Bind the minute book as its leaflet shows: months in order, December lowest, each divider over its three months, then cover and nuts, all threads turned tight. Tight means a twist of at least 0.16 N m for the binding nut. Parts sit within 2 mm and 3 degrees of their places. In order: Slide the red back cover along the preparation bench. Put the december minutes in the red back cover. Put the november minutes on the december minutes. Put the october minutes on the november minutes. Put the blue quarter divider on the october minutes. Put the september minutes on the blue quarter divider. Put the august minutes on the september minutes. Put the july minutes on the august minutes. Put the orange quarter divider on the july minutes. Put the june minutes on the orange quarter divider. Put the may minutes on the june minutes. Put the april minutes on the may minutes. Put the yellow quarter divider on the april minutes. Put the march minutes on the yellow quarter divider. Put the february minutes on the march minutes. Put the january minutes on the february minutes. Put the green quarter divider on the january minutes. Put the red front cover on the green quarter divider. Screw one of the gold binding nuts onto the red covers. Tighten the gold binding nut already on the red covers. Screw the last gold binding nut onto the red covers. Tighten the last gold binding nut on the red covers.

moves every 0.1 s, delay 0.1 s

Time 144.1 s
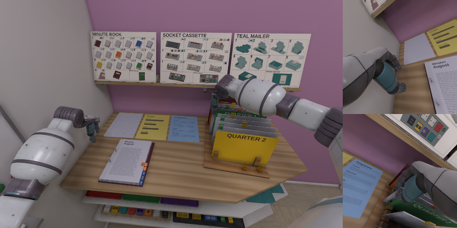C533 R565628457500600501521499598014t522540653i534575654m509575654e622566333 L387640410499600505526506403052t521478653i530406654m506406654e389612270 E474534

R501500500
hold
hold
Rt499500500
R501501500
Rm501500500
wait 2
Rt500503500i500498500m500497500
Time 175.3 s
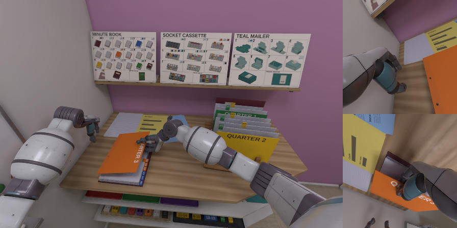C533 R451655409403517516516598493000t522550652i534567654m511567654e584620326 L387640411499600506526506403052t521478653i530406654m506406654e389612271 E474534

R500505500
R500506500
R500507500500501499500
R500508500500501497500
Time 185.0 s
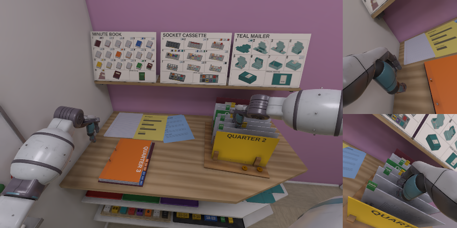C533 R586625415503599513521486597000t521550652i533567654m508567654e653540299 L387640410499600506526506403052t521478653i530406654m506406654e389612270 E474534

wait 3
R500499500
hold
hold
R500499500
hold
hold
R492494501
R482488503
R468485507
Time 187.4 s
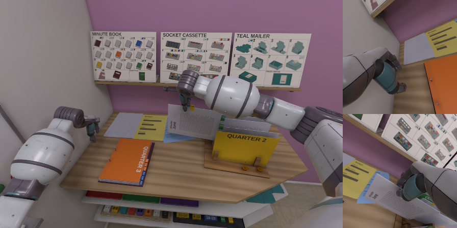C533 R509606431502599513522487597000t521550652i533567654m508567654e604571344 L387640410498600505526506403052t521478653i530406654m506406654e389612270 E474534

R447481496495506507500e454504522
R457483489491509511500e462504516
R466485486489511514500e471505510
R477493487488512516500e482508504
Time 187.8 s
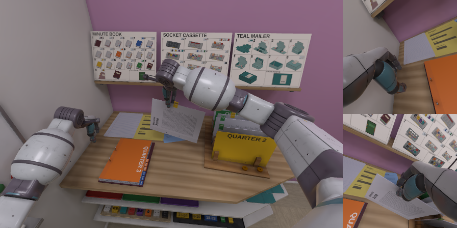C533 R489598427488599502534502594000t521550652i533567654m508567654e588573351 L387640411499600506526506404052t521478653i530406654m506406654e389612270 E474534

R485503489486513517500e490512500
R491508492485514518500e496515497
R493509493486514518500e499516495
R494512493486514518500e502517493
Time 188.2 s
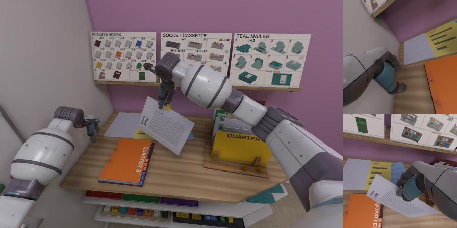C533 R483601423462592488548531582000t521550652i533567654m508567654e585579350 L387640410499600506526506403052t521478653i530406654m506406654e389612270 E474534

R494512493486514518500t501523490
R494511493486514518500
R493514492485514518500
R493519492485514519500
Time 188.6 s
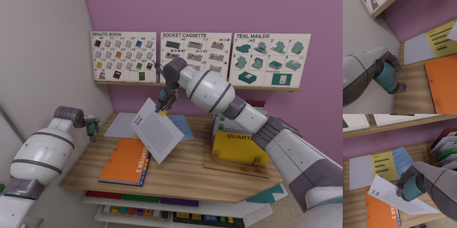C533 R478606419433572481551563559000t520549652i533567654m508567654e586588347 L387640411499600506526506403052t521478653i530406654m506406654e389612271 E474534

R492524492486514519500
R493530491486514518500
R492535490486513518500
R492540491486514519500e509534475
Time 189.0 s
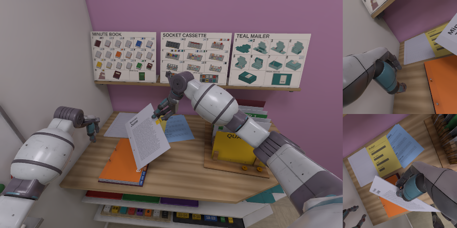C533 R474617416416551484542582538000t520549652i532566654m508567654e588601339 L387640411499600506526506403052t521478653i530406654m506406654e389612270 E474534

R492542491486514519500e509535473
R492542490486514519500e506536470
R491542489486514519500
R491540490486514518500
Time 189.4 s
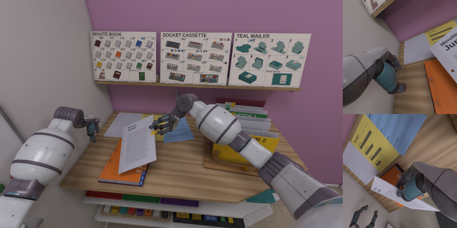C533 R470633412403524495523597512000t520548652i532566654m508567654e591616326 L387640410499600506526506403052t521478653i530406654m506406654e389612270 E474534

R492539490487513517500
R493533491489511515500
R494526493491509512500
R496514496495505507500i499491496m500486493
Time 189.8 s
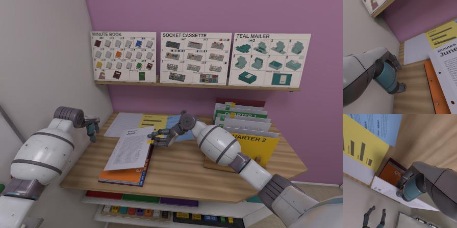C533 R466647409401502510501600492000t520548652i532566653m508567654e589628315 L387640411499600506526506403052t521478653i530406654m506406654e389612270 E474534

hold
hold
hold
hold
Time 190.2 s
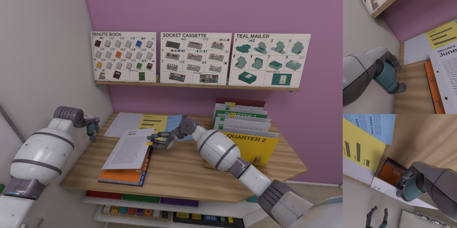C533 R466648409401502510501600492000t521548653i533565653m510567654e589629314 L387640411499600506526506403052t521478653i530406654m506406654e389612271 E474534

hold
R496504500500500502500
R491509500500499504500
R488514499500499505500
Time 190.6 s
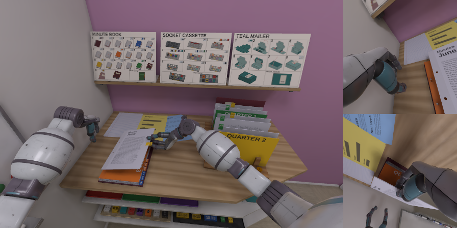C533 R464650409400498509498600492000t521548653i533565653m510567654e587631313 L387640411499600505526506403052t521478653i530406654m506406654e389612271 E474534

R487514500501499505500
R488514499501499504500t501526490i498493498
R489511499500499503500
R494506500500499502500
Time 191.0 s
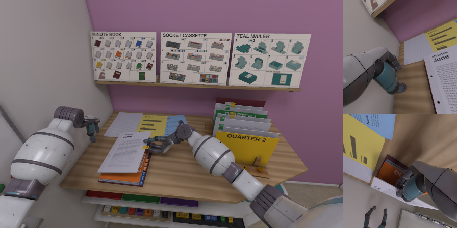C533 R459655408400493508493599493000t521548653i533566654m510567654e581634311 L387640410499600505526506403052t521478653i530406654m506406654e389612270 E474534

hold
hold
hold
R501500499500502501500
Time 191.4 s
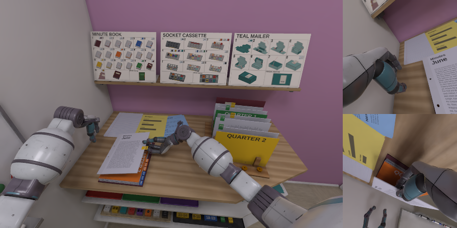C533 R459656408400493507493599493000t520548653i533566654m510567654e581634311 L387640411499600506526506403052t521478653i530406654m506406654e389612271 E474534

R501500499501503502500
hold
hold
R500500500
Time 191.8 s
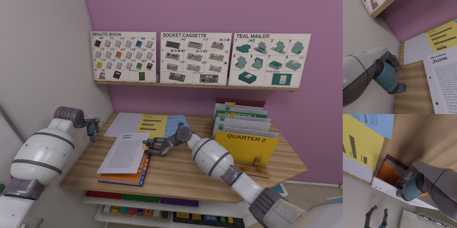C533 R459655408401492510491599494000t520548653i533566654m510567654e581635310 L387640411499600506526506403052t521478653i530406654m506406654e389612271 E474534

hold
hold
hold
R500501500
R500503500
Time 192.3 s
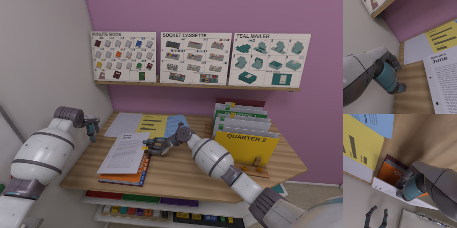C533 R459656408401492510491599494000t520548653i533566654m510567654e581635310 L387640410499600505526506403052t521478653i530406654m506406654e389612271 E474534

R500506500500500501500
R500507500
R500508499500500500500
R499507499500500498500
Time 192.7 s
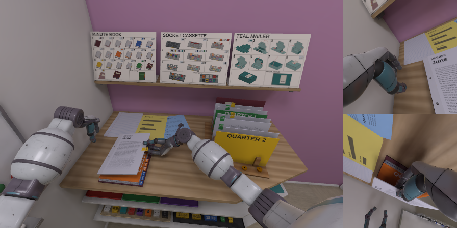C533 R459658408401491510491599495000t520548653i533566654m510567654e581636309 L387640410499600505526506403052t521478653i530406654m506406654e389612270 E474534

R499505500500500496500
R499502501499500495500
R499501500499500495500
R499501500499501495500
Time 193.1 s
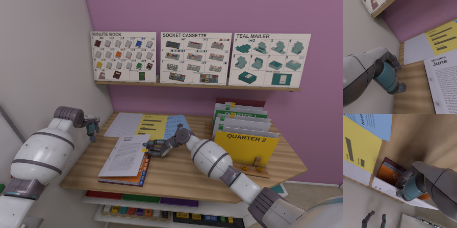C533 R459661408400498510498600494000t520548653i533566654m510567654e581635311 L387640411499600506526506403052t521478653i530406654m506406654e389612271 E474534

R499500500t502526489i499493497m497485492
R500499500500500499500
R500500500
hold
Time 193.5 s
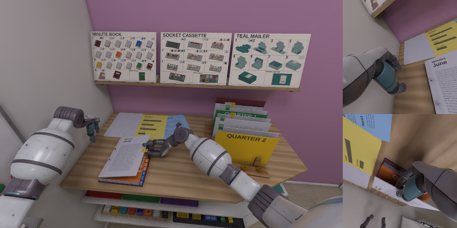C533 R459661408401502510501600494000t520548653i533566654m507567654e581634312 L387640410499600505526506403052t521478653i530406654m506406654e389612271 E474534

R500500500500500499500t502520493i499495498m501489495
R500499499499500495500t501507498i500498499m501496498
R501497499499500491500t500499500i500501500m499500500
R501497500498500487500m499501500
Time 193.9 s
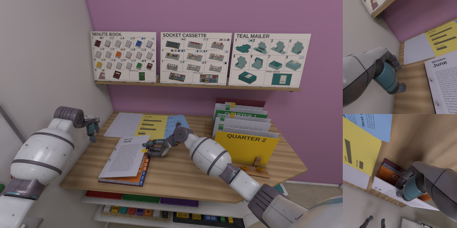C533 R459661408401506510506600493000t520547653i534566654m509567654e581632314 L387640410499600505526506403052t521478653i530406654m506406654e389612271 E474534

R501498500498499483500t500499500
R501500500498499481500i500501500m500501500
R501501500498500481500t500497500i500503500m499502500
R503502499498500482500t500495500i500507500m500506500e493483521
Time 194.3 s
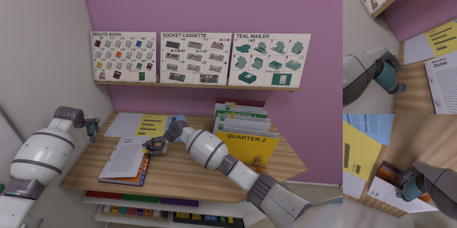C533 R460662408405530509529595491002t520546653i534568654m507569655e579626322 L387640411499600505526506403052t521478653i530406654m506406654e389612271 E474534

R506500499498500484500t501495500i500508500m501507499
R512499499499498487500i500505500m501506499
R518497499499496490500m501504499
R525494502500493490500t501500500i500500501m502502500
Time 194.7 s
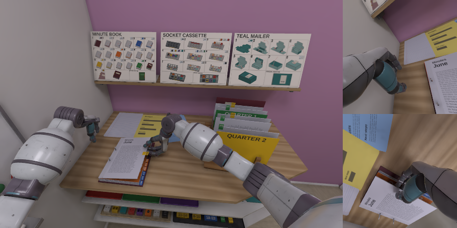C533 R465662407414551507550586490015t521541653i534576654m508577654e580620328 L387640410499600505526506403052t521478653i530406654m506406654e389612270 E474534

R528491506501489488500m501499501
R532489514502484485500m500497501
R533488521502481483500
R534487527502480482500
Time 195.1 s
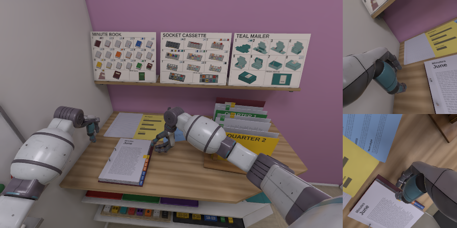C533 R477659411424565494565576502015t521541653i534576655m509576655e581610335 L387640411499600506526506403052t521478653i530406654m506406654e389612271 E474534

R534487530502479481500
R534487531503479481500e490466525
R534487531503480481500
R534487531503480481500
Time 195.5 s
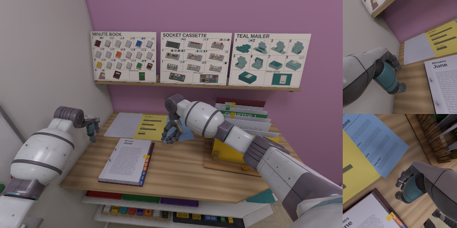C533 R494654424451584476579554529014t521541653i534576655m509575655e578597345 L387640410499600505526506403052t521478653i530406654m506406654e389612270 E474534

R533488530503480481500
R533488530503479481500
R533489530503479481500
R533489529504480481500
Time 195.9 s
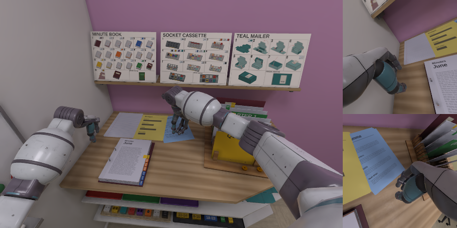C533 R510649436484594469578532554014t521541653i534576655m509575655e574586351 L387640410499600505526506403052t521478653i530406654m506406654e389612270 E474534

R533489528504480481500e497479509
R533490528503480481500e500480507
R534489529503479481500e502483505
R534491528503479481500e505487503
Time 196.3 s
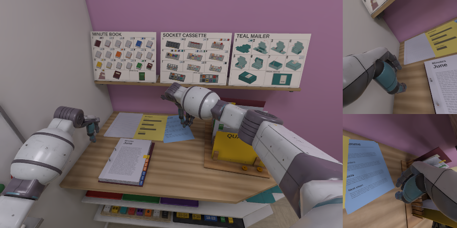C533 R526645448518594472564510576014t521541653i534576655m509575655e573578354 L387640410499600505526506403052t521478653i530406654m506406654e389612270 E474534

R533490528504479482500e508488501
R533492527504479482500e511490500
R534492527504479482500
R535493526503479482500
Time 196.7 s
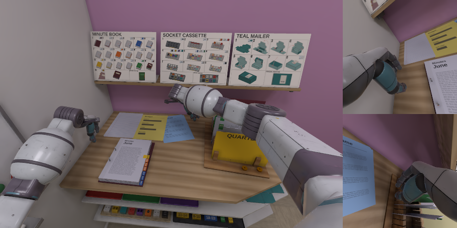C533 R540641459545588484543494590014t521541653i534576655m509575655e576574355 L387640411499600506526506403052t521478653i530406654m506406654e389612271 E474534

R534492526503480482500
R533492523503481484500
R532495519503483486500
R528497513502487490500e521494494
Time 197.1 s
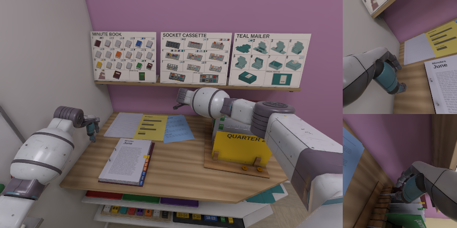C533 R555637470567574502514484598014t521541653i534576655m509575655e584572353 L387640410499600506526506403052t521478653i530406654m506406654e389612270 E474534

R521499507502492493500e517494495
R511499503501496497500
hold
hold
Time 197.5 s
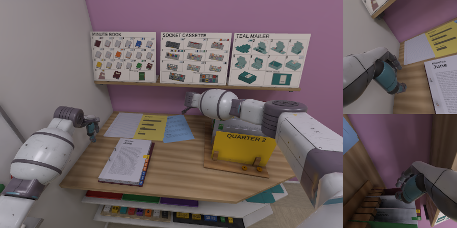C533 R563636473572568510503482598014t521541653i534576655m509575655e588570352 L387640410499600505526506403052t521478653i530406654m506406654e389612270 E474534

R500499500
R502500500
R506500498
R510500497501499500500
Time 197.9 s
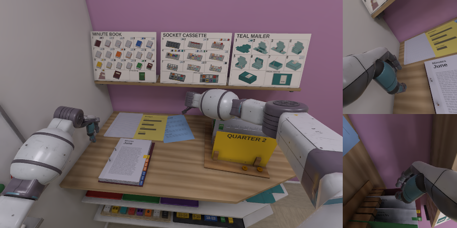C533 R563635473572568511503482598014t521541653i534576655m509575655e589570352 L387640410499600505526506403052t521478653i530406654m506406654e389612270 E474534

R513500496
R515501496500500500500
R515500497
R512501498
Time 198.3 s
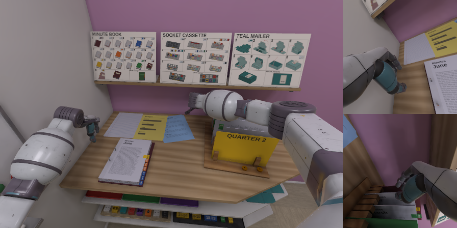C533 R569635472572568511502481598014t521541653i534576655m509575655e595569349 L387640410499600506526506403052t521478653i530406654m506406654e389612270 E474534

R506500499
R503500499
hold
hold
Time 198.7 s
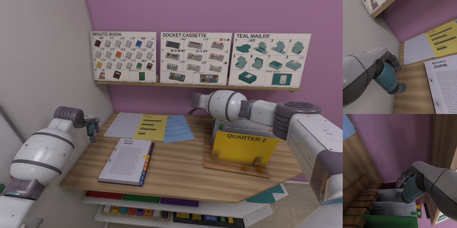C533 R571636471572568511502481598014t521541653i534576655m509575655e596569349 L387640410499600506526506403052t521478653i530406654m506406654e389612270 E474534

Rt500502500i500497500m500498500
Rt500505500i500494500m500495500
Ri500494500
Rt500505500i500493500m500495500
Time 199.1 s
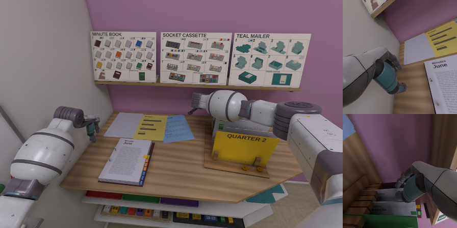C533 R571636471572568511502481598006t521545653i534571655m509571655e596569349 L387640410499600506526506403052t521478653i530406654m506406654e389612270 E474534

Rt500505500i500493500m500495500
Rm500495500
Rt500502499i499497499m500499499
Rt501508497i499495498m500498498
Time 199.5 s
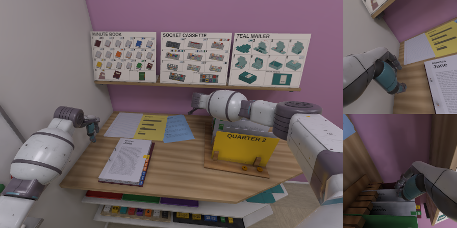C533 R571635471572568511502481598000t521546654i534567656m509567655e596569349 L387640410499600506526506403052t521478653i530406654m506406654e389612270 E474534

Rt501513495i498493497m500496497
Rt502514495i498493497m500495497
Rt501514495i498492496m500494497
hold
hold
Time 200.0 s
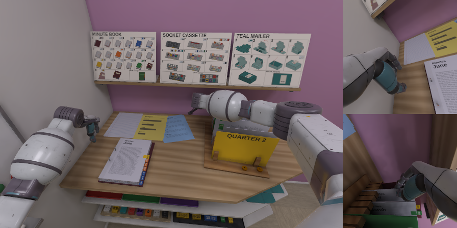C533 R571636471572568511502481598000t522548653i534566655m509567654e596569349 L387640410499600506526506403052t521478653i530406654m506406654e389612270 E474534

hold
R487499503
R473498506
R458498509
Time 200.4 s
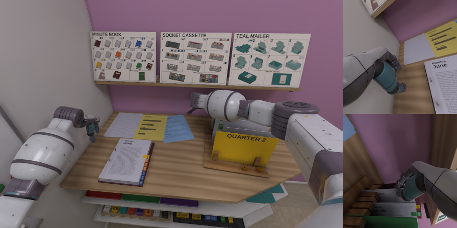C533 R566635472572568511502481598000t522548653i534567655m510567654e591570350 L387640410498600506526506403052t521478653i530406654m506406654e388612271 E474534

R452499510e461502513
R448500510
R450499510
R455500509
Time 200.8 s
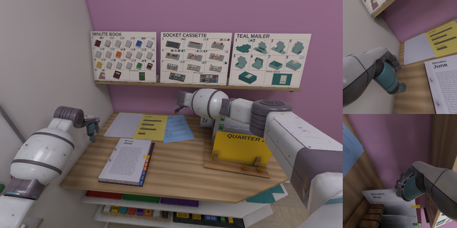C533 R546635477572568511503482598000t522548653i534566655m510567654e574572356 L387640410499600505526506403052t521478653i530406654m506406654e389612270 E474534

R462499508
R477499505
hold
hold
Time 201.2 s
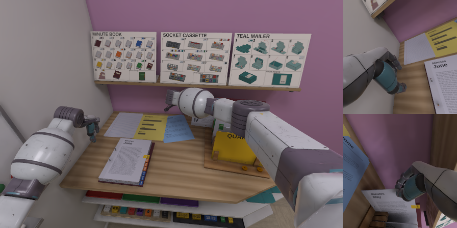C533 R536635479573568511503482598000t522548653i534566655m510567654e563573358 L387640410499600505526506403052t521478653i530406654m506406654e389612270 E474534

hold
hold
hold
hold
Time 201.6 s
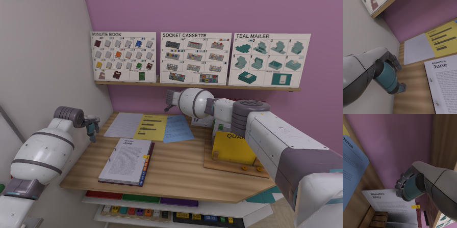C533 R536635479572568511502481598000t522548653i534566655m510567654e563573358 L387640410499600506526506403052t521478653i530406654m506406654e389612271 E474534

R500501501
Rt502513496
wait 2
R500501500t501507498i499496499m499497499
Rt500500499i500499500m500499500
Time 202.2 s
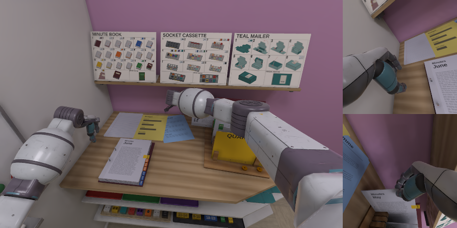C533 R536635479572568511502481598000t522548653i534566655m510567654e563573358 L387640410499600506526506403052t521478653i530406654m506406654e389612271 E474534

R500502500t500499500i500501500m500501500
hold
Rt500499500i500501500m500501500
R500499500i500501500m500502500
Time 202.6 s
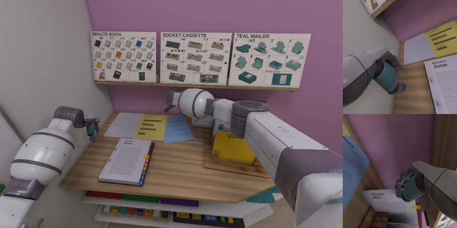C533 R536636479572568511502481598002t522546653i534568655m510569654e563573358 L387640410499600506526506403052t521478653i530406654m506406654e389612271 E474534

Rt500495500i500506500m500506500
R502498500500500501500t500494500i500507499m500506500
R508498498502500506500t500495500
R517499496503500513500t500498500i500503500e538495494
R527499494504500519500
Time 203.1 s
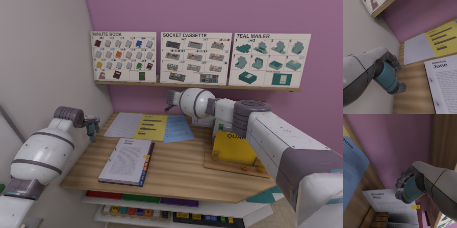C533 R539636478566574513504479598014t521540653i534575654m510575654e571572356 L387640410499600505526506403052t521478653i530406654m506406654e389612270 E474534

R532498494505500523500
R534498493505500525500
R534499493505500526500
R533499493505499526500
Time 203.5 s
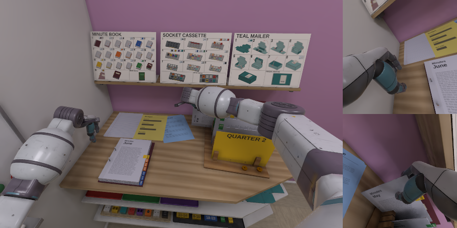C533 R550636476538590519512475596015t522540653i534576655m510575654e595572348 L387640410499600506525506403052t521478653i530406654m506406654e389612270 E474534

R532499493505499525500
R529499494504500522500
R523500495503500518500e532493481
R513500497502500511500
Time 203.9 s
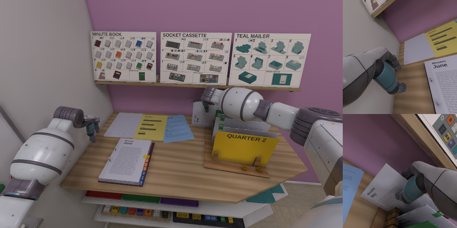C533 R561636474509596525519474595015t521540653i534576655m510575654e613570339 L387640410499600506526506403052t521478653i530406654m506406654e389612271 E474534

hold
hold
hold
Rt500501500i500498500m499498500
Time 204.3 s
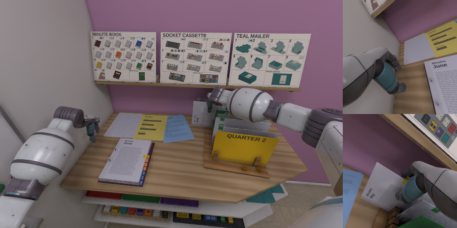C533 R562636473505596526520474594015t521540653i534576655m510575654e615569338 L387640410499600505526506403052t521478653i530406654m506406654e389612270 E474534

Rt500504500i500495500m499495500
Ri500495500
Rt500504500i500494500m500495500
Rt500503500i500494500m500495500
